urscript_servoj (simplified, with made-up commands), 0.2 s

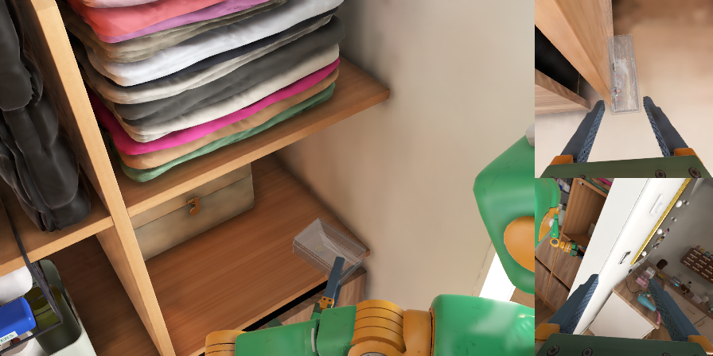R joints 88 107 -77 83 -11 92 -104, 290 -293 1292, 39 90 -18, 87 -29 40, 80. L joints -11 67 -61 104 -95 -67 55, 355 254 1020, 99 -11 0, 0 -1 100, 62. Torso joints 932. Camera -284 208 1891, 70 19 -69, 22 -98 -5
right: servoj([1.5419, 1.8634, -1.3510, 1.4469, -0.1922, 1.6143, -1.8076])
right: rq_move(0)
left: servoj([-0.1903, 1.1658, -1.0675, 1.8201, -1.6635, -1.1723, 0.9614])
left: rq_move(59)
set_torso([0.932])

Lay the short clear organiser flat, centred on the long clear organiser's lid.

left: servoj([-0.1911, 1.1662, -1.0675, 1.8224, -1.6618, -1.1721, 0.9587])
